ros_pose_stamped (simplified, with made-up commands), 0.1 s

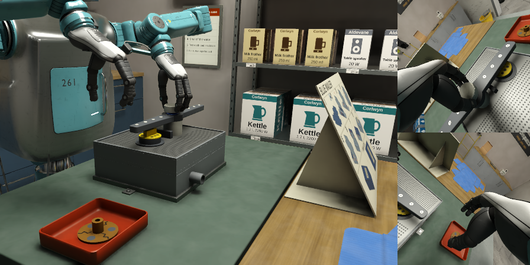R 455 -211 233, 0 0 -100, 100 1 0, 70, tips 15 4 124, 24 90 125, 6 89 125. L 455 30 179, 0 1 -100, -97 26 1, 38, tips 16 -18 124, 23 -71 126, 7 -72 125. Base. Camera 932 -725 348, -45 85 -26, 88 47 3
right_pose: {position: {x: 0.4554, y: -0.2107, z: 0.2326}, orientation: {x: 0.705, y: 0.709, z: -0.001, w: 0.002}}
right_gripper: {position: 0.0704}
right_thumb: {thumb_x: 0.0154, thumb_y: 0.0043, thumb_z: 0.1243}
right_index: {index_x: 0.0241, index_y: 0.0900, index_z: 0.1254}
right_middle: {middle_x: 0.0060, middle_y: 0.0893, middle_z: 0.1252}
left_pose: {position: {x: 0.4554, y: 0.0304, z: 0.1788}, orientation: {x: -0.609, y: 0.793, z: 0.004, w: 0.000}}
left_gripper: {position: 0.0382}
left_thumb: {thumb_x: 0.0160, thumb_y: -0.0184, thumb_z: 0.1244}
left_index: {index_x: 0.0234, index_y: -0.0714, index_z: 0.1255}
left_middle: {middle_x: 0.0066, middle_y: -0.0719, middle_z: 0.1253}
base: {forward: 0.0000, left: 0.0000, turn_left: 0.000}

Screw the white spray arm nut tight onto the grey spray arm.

right_pose: {position: {x: 0.4556, y: -0.2108, z: 0.2328}, orientation: {x: 0.705, y: 0.709, z: -0.001, w: 0.002}}
right_gripper: {position: 0.0709}
right_thumb: {thumb_x: 0.0155, thumb_y: 0.0039, thumb_z: 0.1243}
right_index: {index_x: 0.0241, index_y: 0.0904, index_z: 0.1253}
right_middle: {middle_x: 0.0060, middle_y: 0.0895, middle_z: 0.1252}
left_pose: {position: {x: 0.4556, y: 0.0313, z: 0.1778}, orientation: {x: -0.407, y: 0.913, z: 0.002, w: -0.002}}
left_gripper: {position: 0.0235}
left_thumb: {thumb_x: 0.0160, thumb_y: -0.0314, thumb_z: 0.1224}
left_index: {index_x: 0.0234, index_y: -0.0654, index_z: 0.1245}
left_middle: {middle_x: 0.0056, middle_y: -0.0659, middle_z: 0.1233}
